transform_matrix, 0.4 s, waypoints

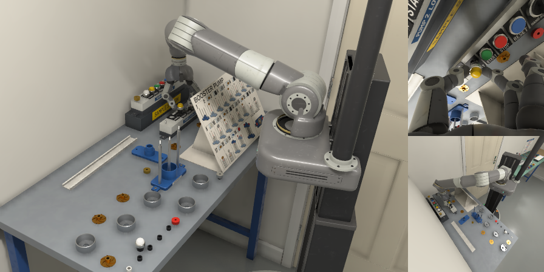R 514 -424 958, -8 8 -99, -93 -37 5, 23, tips 0 -25 175, 30 95 176, 0 22 178, -30 100 175. Base. Camera 140 1292 1903, 13 -84 -53, -98 -19 6
matrix: 0.359 -0.930 -0.079 0.514 -0.928 -0.365 0.078 -0.424 -0.101 0.045 -0.994 0.958; gripper: 0.023; thumb: 0.000 -0.025 0.175; index: 0.030 0.095 0.176; middle: 0.000 0.022 0.178; ring: -0.030 0.100 0.175
base: 0.000 0.000 0.000

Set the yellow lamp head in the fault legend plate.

matrix: 0.360 -0.930 -0.079 0.514 -0.928 -0.366 0.077 -0.423 -0.101 0.045 -0.994 0.953; gripper: 0.008; thumb: 0.000 -0.017 0.173; middle: 0.000 0.007 0.173
